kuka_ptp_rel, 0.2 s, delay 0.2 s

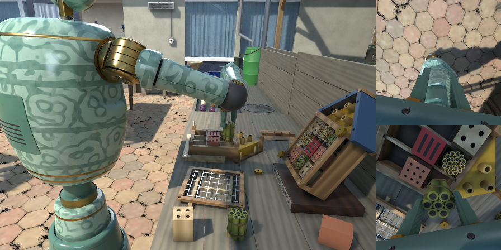R joints 64 50 -57 86 110 -119 -3, 511 -350 155, 0 -1 -100, 95 -30 0, 50. L joints 25 63 -24 128 117 -130 -54, 344 330 161, 0 -1 -100, 54 -84 1, 29. Torso joints 383. Base. Camera -442 -749 514, 79 50 -34, 54 -84 1

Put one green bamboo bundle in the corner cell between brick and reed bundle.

R: PTP_REL {A1 -1.63, A2 -0.46, A3 0.25, A4 -0.69, A5 -2.18, A6 1.99, A7 -1.54}
R: GRIP(42.2)
